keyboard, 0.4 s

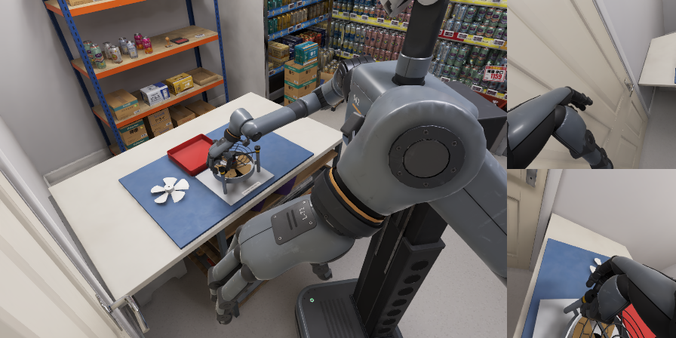R -168 783 925, 2 100 -2, -98 2 -20, 30, tips 16 23 124, 26 70 125, 6 70 125, -13 41 66. L 7 331 189, 0 100 0, 99 0 12, 96, tips 17 13 122, 29 -106 123, 6 -107 125, -18 -107 121. Base. Camera 946, -3 65 76, 100 5 0

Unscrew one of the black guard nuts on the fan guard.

R> a2 r1 w2 i1 e45
